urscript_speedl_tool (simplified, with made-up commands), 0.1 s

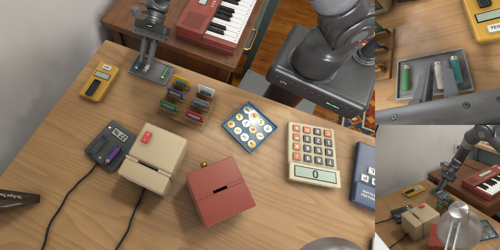R -138 591 490, -27 65 -72, -94 0 35, 17. Camera 633, 1 92 39, 100 -1 0

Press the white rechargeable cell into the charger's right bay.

speedl(in_tool([-0.015, -0.004, 0.001, 0.00, 0.00, 0.00]), a=5)
rq_move(216)
